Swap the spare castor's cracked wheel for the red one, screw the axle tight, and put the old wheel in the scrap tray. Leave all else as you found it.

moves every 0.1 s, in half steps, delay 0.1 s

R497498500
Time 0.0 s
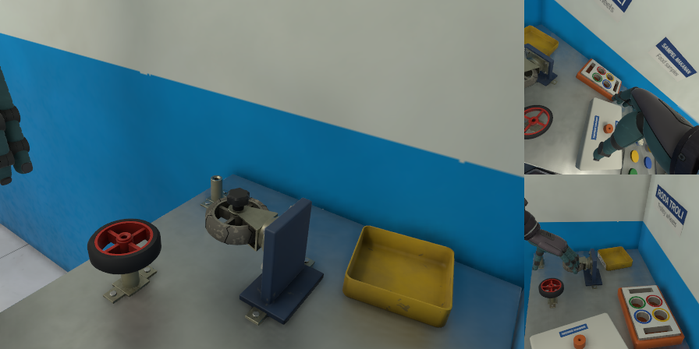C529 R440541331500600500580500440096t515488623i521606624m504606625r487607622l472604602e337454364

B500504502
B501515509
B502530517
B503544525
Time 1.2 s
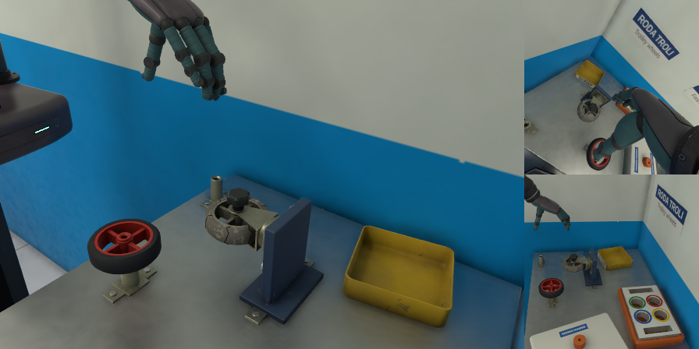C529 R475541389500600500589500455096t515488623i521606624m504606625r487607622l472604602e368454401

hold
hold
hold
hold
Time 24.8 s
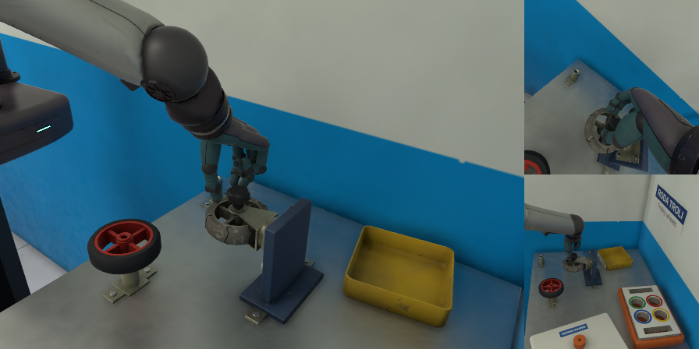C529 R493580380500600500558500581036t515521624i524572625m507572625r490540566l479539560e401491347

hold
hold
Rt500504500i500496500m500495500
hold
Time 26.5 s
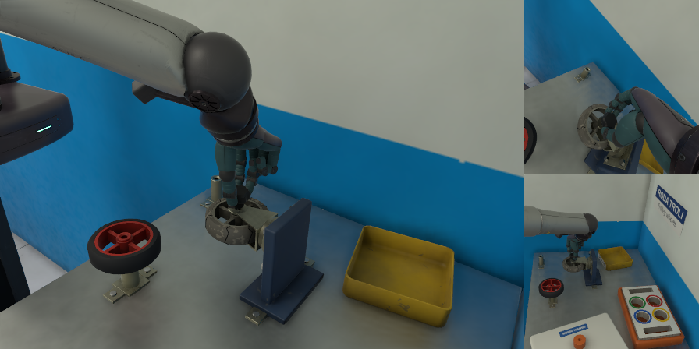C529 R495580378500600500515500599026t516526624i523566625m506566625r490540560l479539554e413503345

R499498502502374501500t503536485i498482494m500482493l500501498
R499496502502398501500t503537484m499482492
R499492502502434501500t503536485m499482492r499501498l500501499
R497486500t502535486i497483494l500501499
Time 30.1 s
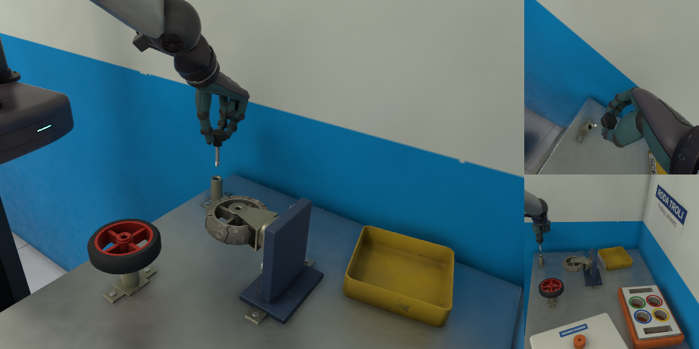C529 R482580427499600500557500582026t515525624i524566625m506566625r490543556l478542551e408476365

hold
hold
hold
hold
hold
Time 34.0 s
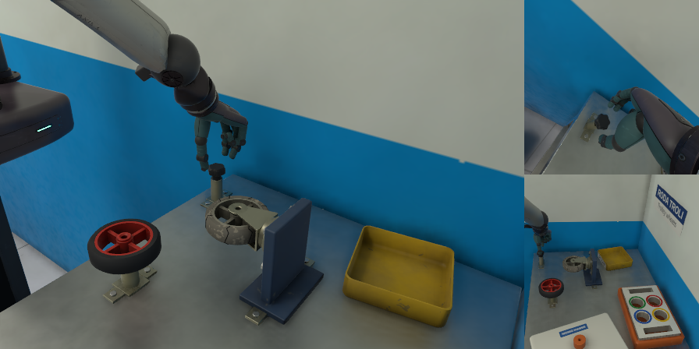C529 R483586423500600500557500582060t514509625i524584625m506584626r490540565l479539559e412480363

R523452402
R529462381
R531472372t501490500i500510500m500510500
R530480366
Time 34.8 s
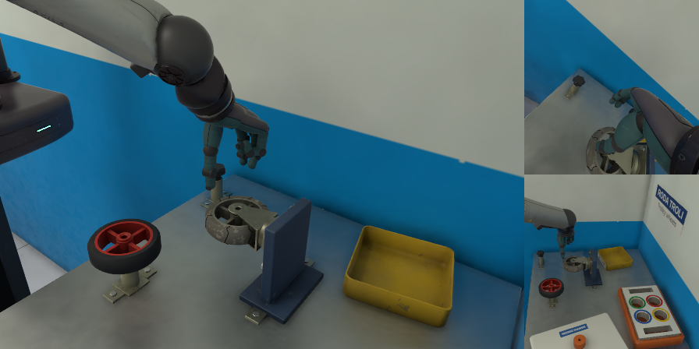C529 R492579389500600500557500582080t515499625i524594625m506594626r490540566l479539559e402487349

R514502433
R509502452
R506500469
hold
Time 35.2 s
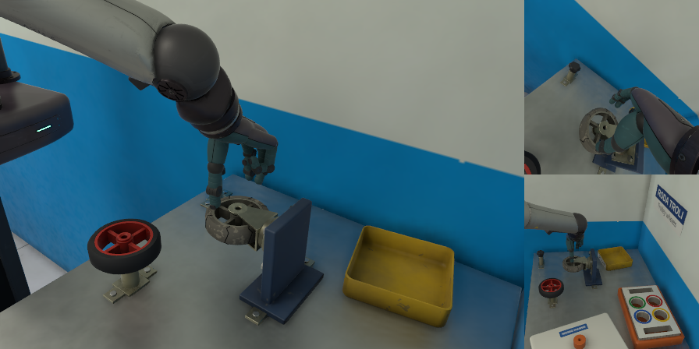C529 R494580379500600500557500582080t515499625i524594625m506594626r490540566l479539559e402490347

hold
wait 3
Rt500496499i499506498m500502499r500500501
Rt499484496i499518493m500512496r499501515l500499505
Rt500473489i498527488m499525490r496524542l499506529
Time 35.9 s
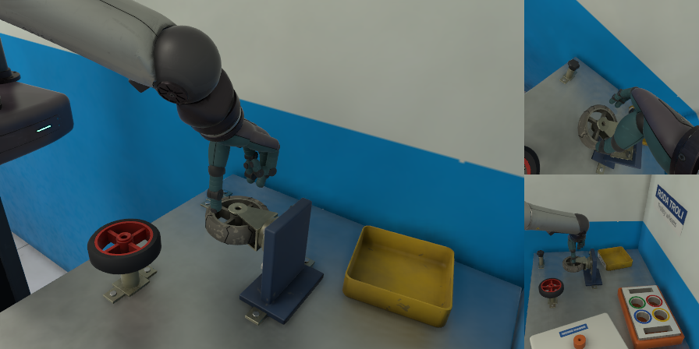C529 R494580379500600500557500582084t515497624i524597624m506595625r490540567l479539560e402491347

Rt500471485i497526487m498527488r495564545l494540545
Rt500479485i498519488m498524487r496588521l489578525
Rt500490491m499514491r500568498l491579495
Rt500496495l494549479
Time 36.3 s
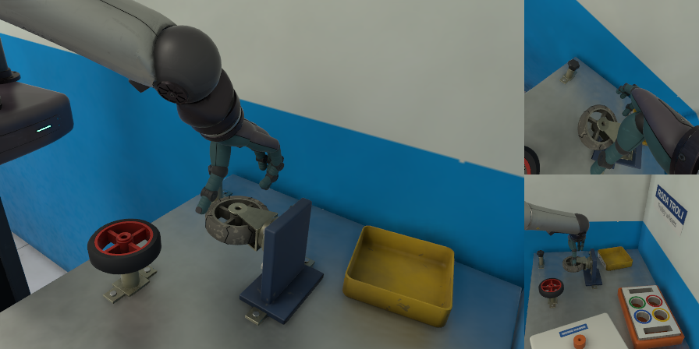C529 R494580379500600500557500582096t515464608i521628608m504628610r485622610l469607599e402491347

Rr502509494l500517486
R498502499t500504504i500494505m500493506r501494505l503496505
R498518499t500512510i500489510m500488510r501489509l504490510
R497536498i500489509m500488510r500489509l503489510
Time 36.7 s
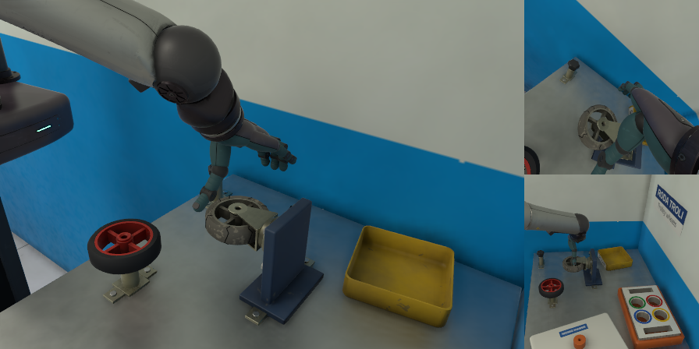C529 R494580378500600500557500582096t515468610i521624612m504625614r488624610l471617592e402491346

R497552500t500510507i500489507
R497558500t500506504i500493505m500494504r500495503l500496503
R496552502t500505502i500495503m500494503r500495503
R497542500t500504502i500496503m500494503r500496503l499500500
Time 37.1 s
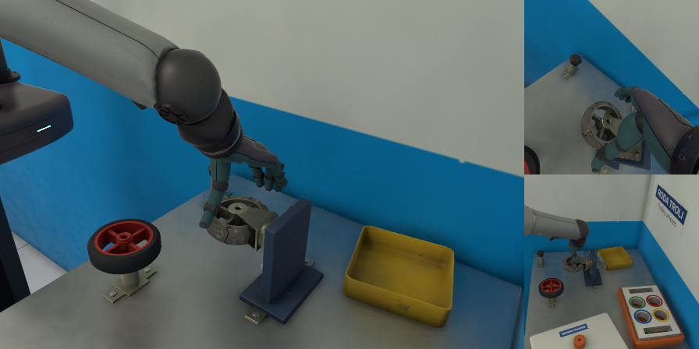C529 R494588378500600500557500582096t515478618i521615619m504616620r487616616l473608600e404495344

R497526500t500505502i500496502m500496502r500496503
R499514502t500502501i500494503m500497502
Rt500496498i500499501m500499501
Rt500503503i500495503m500494503r500493503l499497502
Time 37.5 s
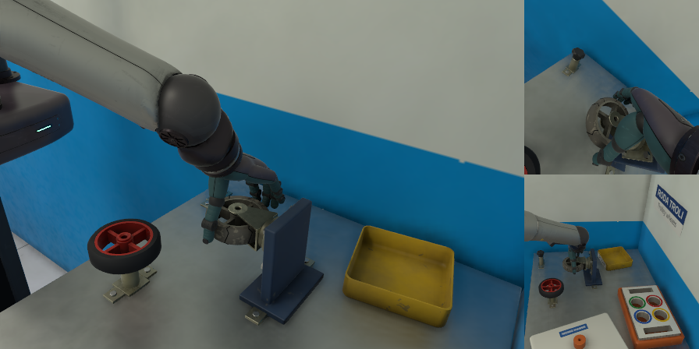C529 R494592378500600500557500582096t515483620i521609622m504611623r488612619l473607601e405497344

Rt500510505i500488503m500488502r500488503l500489506
Rt500513505m500488501r500488502
Rt500513503i500502499m500489500l500496502
Rt500504501i500497501m500499500r500494500l500499500
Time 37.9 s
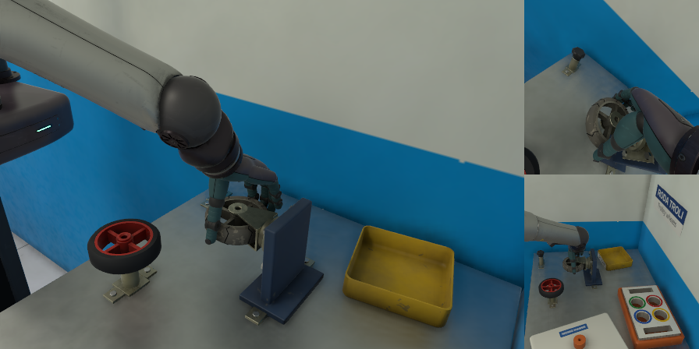C529 R494592379500600500557500582096t515487623i521601625m504600625r488600622l473595607e405497344

Rt500514504i500489503m500496501
R497498500t500525504i499479503m500492501
Rt501534504i499479503m500490501l499503499
Rr500496500
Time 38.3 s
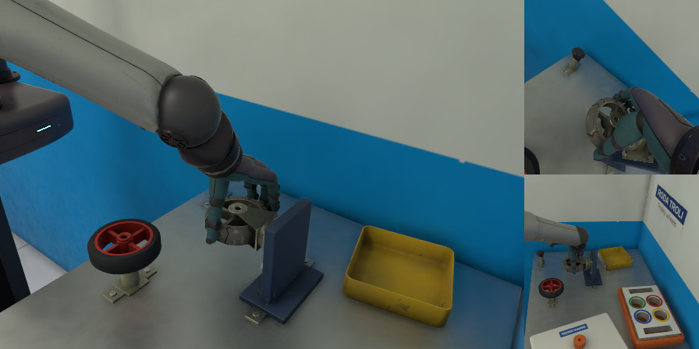C529 R494592378500600500557500582096t514489623i521600625m504600625r488596622l473592608e405497344

Rm500490500r500495500
Rt501531503m500489500
hold
hold
R485500509
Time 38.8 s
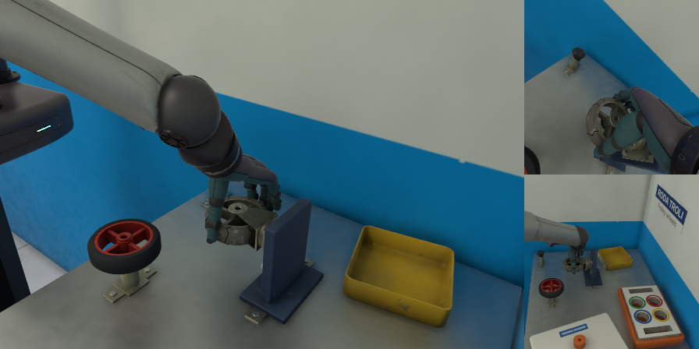C529 R494592378500600500557500582095t515491624i521601625m504600625r487595621l472596607e405497344

R474498518t500531503i499479502m501489500r501495501
R461498528
R450498535
R440498542
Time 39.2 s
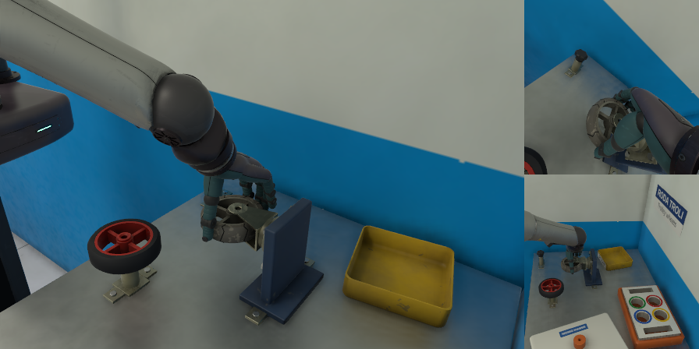C529 R491592381500600500557500582095t514490623i521600625m504600625r487595622l472596607e402494344

R431498547
R426496554
R424492553501502498500
R436468544501504498500
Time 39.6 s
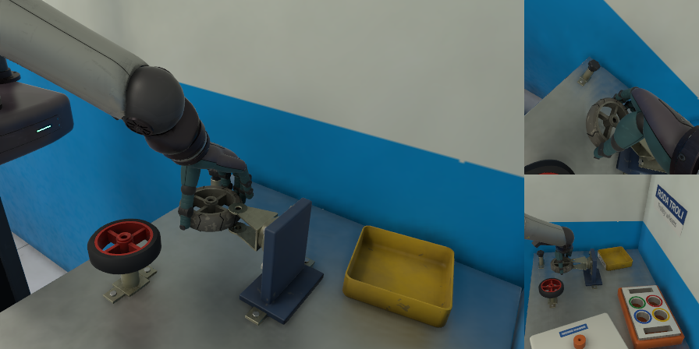C529 R480592388500600500557500582095t515490623i521600625m504600625r487595622l472596607e396489345

R453436532500506500500
R474400518500508500500
R494380508500510500500
R528384496502514501500
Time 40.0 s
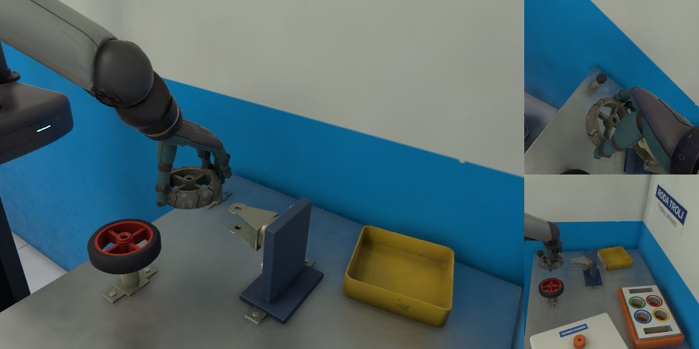C529 R473582393501600500560500580095t515490623i521600625m504600625r487595622l472596607e387480351

R564402486502518501500
R598434477502520501500
R620462472500522500500
R631484467500522500500
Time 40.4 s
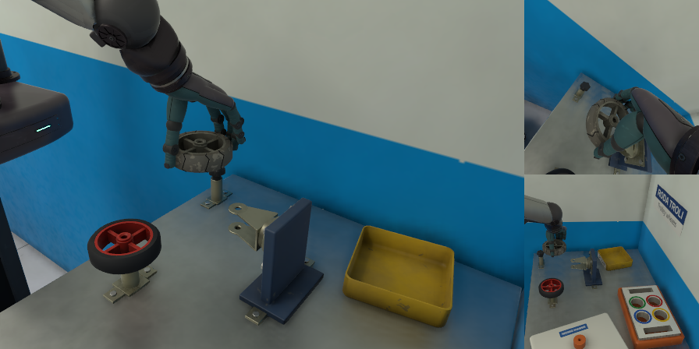C529 R483568391500600500567500574095t515490623i521600625m504600625r487595622l472596607e391476356

R635494466498522499500
R637496464498522499500
R638496465498522499500
R638498465498522499500
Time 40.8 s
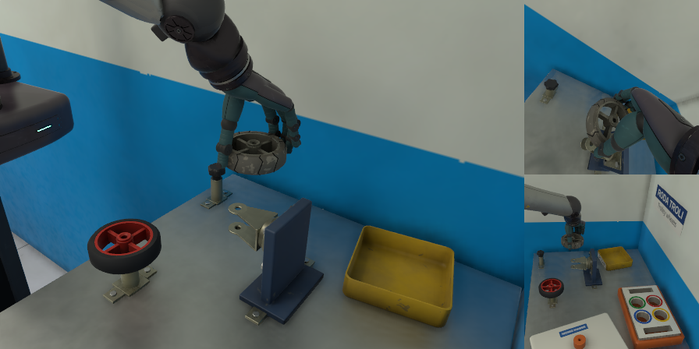C529 R505567385500600500576500565095t515490623i521600625m504600625r487595622l472596607e407482358

R638498465498520499500
R638498465500522497500
R635502466500522497500
R631520467500522497500
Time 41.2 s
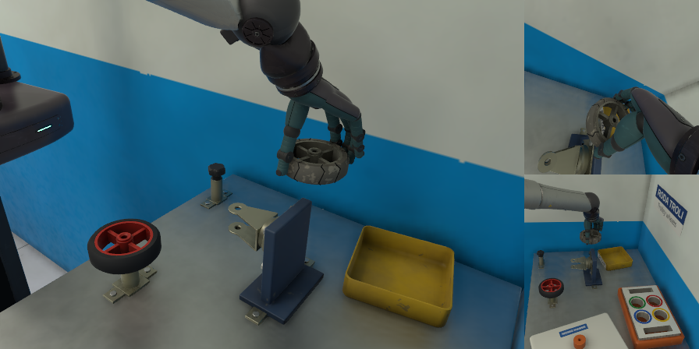C529 R530567379500600500583500555095t515490623i521600625m504600625r487595622l472596607e423491362

R623542469498520499500
R604574474498516499500
R580598478498512499500
R558610484
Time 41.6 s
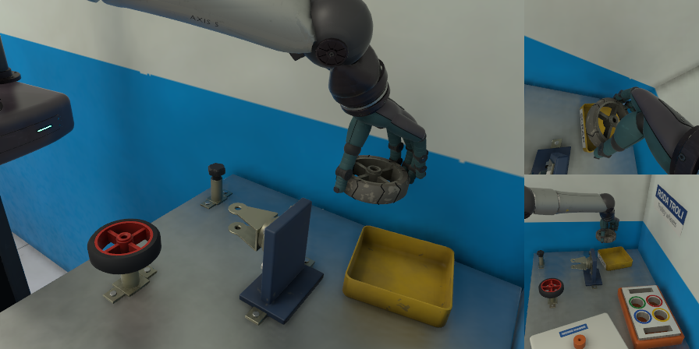C529 R546574375500600500588500548095t515490624i521600625m504600625r487595622l472596607e438506367

R543608487498506499500
R530594490
R522578494498504499500
R514554495t500531504r500496500
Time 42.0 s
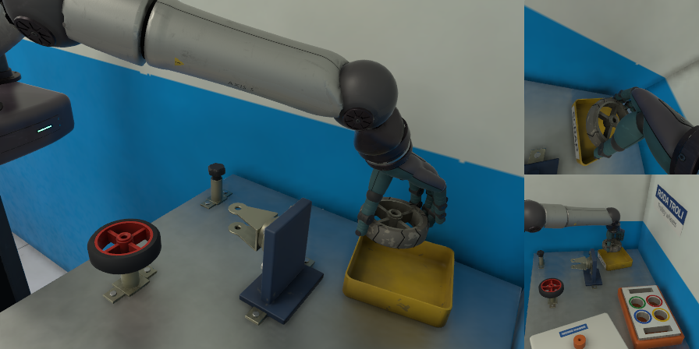C529 R554590373500600500589500545095t515490624i521600625m504600625r487595622l472596607e445519369

R510536497501502498500
hold
hold
hold
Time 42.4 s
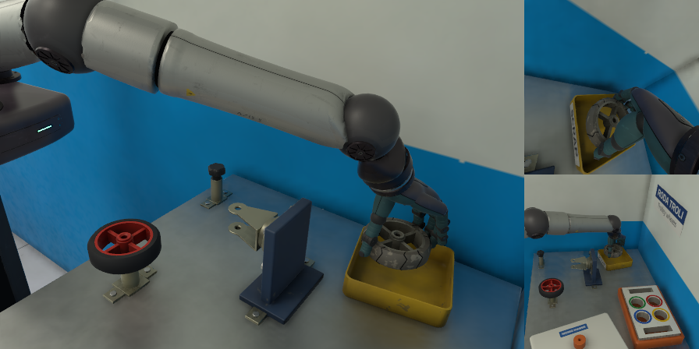C529 R556597373500600500590500544095t514489623i521599625m504600625r487595622l472596607e447524370

hold
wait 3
R494496498
hold
hold
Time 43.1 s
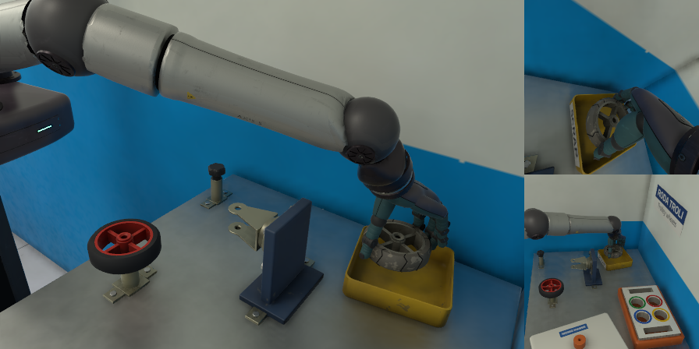C529 R555597373500600500590500544095t514489623i521599625m504600625r487595622l472596607e447523370

hold
hold
R502512501
R504526501499502502500t500531504i499481503m501490501r501496500
R503540502
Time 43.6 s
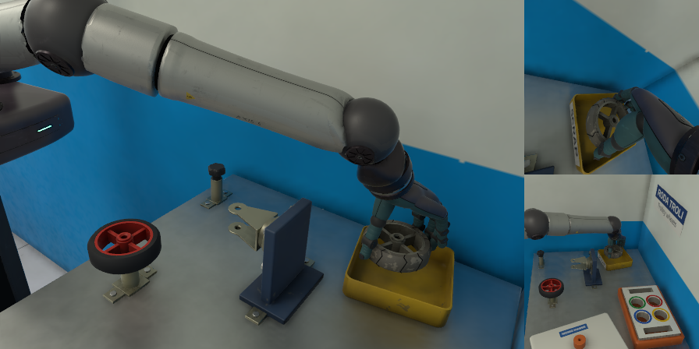C529 R556599373500600500590500543096t514489623i521600625m504600625r487595622l472596607e447525370

R502546501
R499548502
R498546499
R496538499
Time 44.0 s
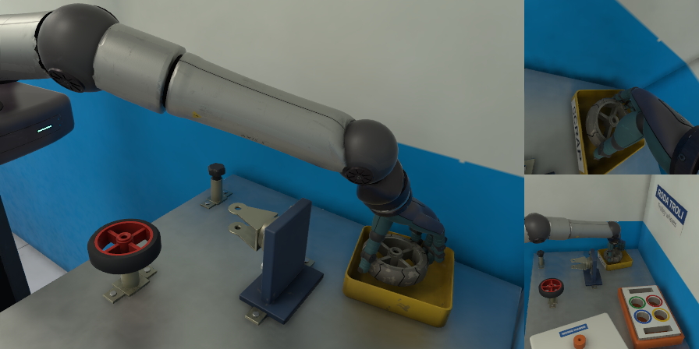C529 R556606373499600500590501543096t514489623i521600625m504600626r488595622l472596607e449530371

R496528499
R496516499
R498506499500500497500
hold
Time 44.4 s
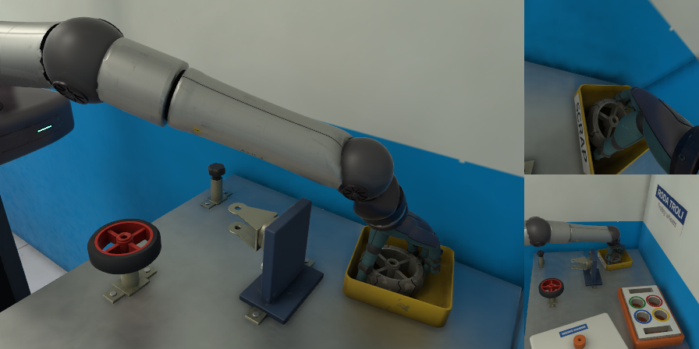C529 R556610373500600500590500543096t514489623i521600625m504600626r488595622l472596607e449532371

R497500500
R496500499500500500500
hold
Rt500523504i499485502m500492500
Rt500507502i499495501m500497500r500499500
Rt500499499i500501500m500501500r500501500l500501500
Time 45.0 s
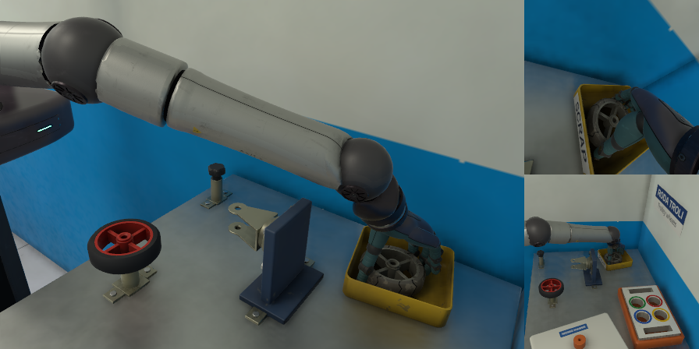C529 R556610373500600500590500543096t514487623i521600625m504600626r487595622l472596607e449532371

R497500500t500497498i500503500m500503500r500504500l500503499
Rm500503500
Ri500501500
R497496500t500501500
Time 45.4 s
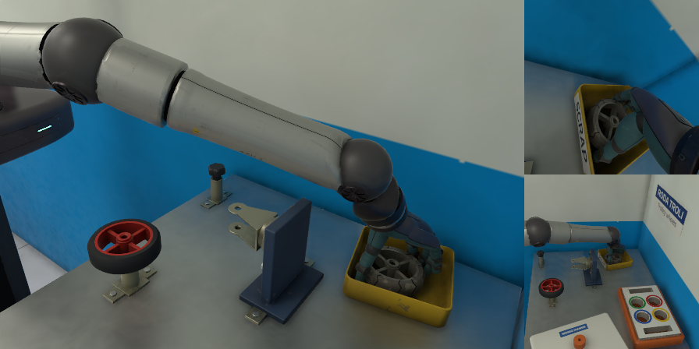C529 R556610373500600500590500543096t514486621i521604625m504603626r487599622l472598605e449533371

R497480500t500502501
R497458500
R496434499t500502501
R491416498t500497499i500505498m500508497r500508500l500506497
